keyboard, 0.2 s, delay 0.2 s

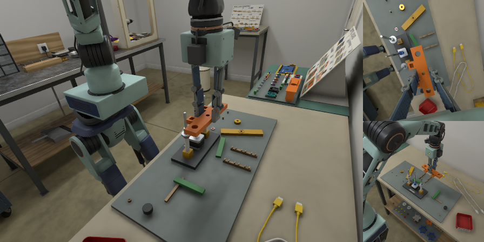R 47 250 435, 1 100 -2, 81 -1 -59, 32. Base. Camera 475, -4 53 84, 100 7 0

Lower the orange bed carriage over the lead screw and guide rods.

> a9 r9 w40 q1 x32
